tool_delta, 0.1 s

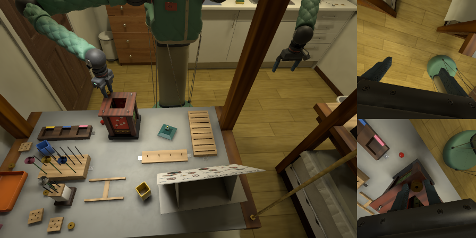R -356 699 738, 0 100 0, 36 0 93, 36. L 648 653 927, 0 100 0, -99 0 -13, 110. Base. Camera 937, 3 78 63, 100 -3 0

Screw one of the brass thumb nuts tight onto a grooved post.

R501500500500500479500 L500500500500500500500 B500500500
